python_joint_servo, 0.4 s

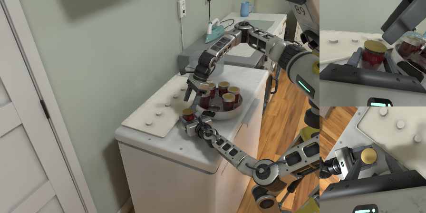R joints 111 69 -114 118 -100 61 34, 463 -273 964, 41 12 -91, 29 -96 0, 69. L joints 48 -3 -78 65 -20 2 -114, 477 -261 897, 37 -93 -9, -93 -37 0, 59. Torso joints 402. Base. Camera 566 759 1619, 3 -84 -54, -99 3 -10
right.servo_j([1.929, 1.204, -1.997, 2.054, -1.747, 1.060, 0.600])
right.gripper.move(0.069)
left.servo_j([0.834, -0.056, -1.357, 1.138, -0.347, 0.041, -1.993])
left.gripper.move(0.059)
torso.move(0.402)
base.move(0.000, 0.000, 0.000)

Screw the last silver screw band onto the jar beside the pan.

right.servo_j([1.987, 1.421, -1.912, 1.830, -1.378, 1.338, -0.404])
right.gripper.move(0.073)
left.servo_j([0.836, -0.055, -1.360, 1.140, -0.345, 0.038, -1.992])
left.gripper.move(0.047)
